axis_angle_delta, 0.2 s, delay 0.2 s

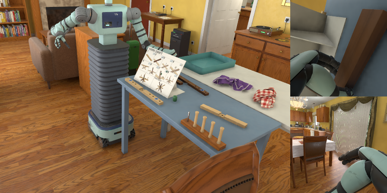R 272 -473 1111, 71 23 -66, 52 -81 28, 81, tips 13 -10 103, 18 89 104, 3 90 105. L 449 340 816, 44 1 -90, -4 100 0, 31, tips 13 -15 105, 20 -59 105, 5 -59 105. Base. Camera 1953 -885 1606, -73 49 -47, 53 84 5

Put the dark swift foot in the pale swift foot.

left position: 0.0 0.0 0.8; rotation: 0.06 -1.00 -0.01 3.1; gripper: 1.4; thumb: 0.4 -4.1 -1.7; index: -0.2 2.0 -0.7; middle: -0.1 1.9 -0.8
base: 0.0 0.0 0.0
